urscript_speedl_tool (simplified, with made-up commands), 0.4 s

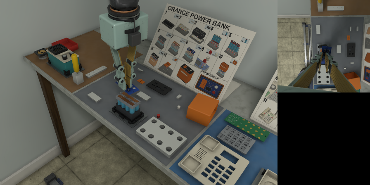R -39 497 660, -1 100 2, 79 -1 61, 12. Camera 643, 1 64 77, 100 -1 0

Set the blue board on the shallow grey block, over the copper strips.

speedl(in_tool([-0.032, -0.019, 0.062, 0.01, -0.01, -0.31]), a=5)
rq_move(245)
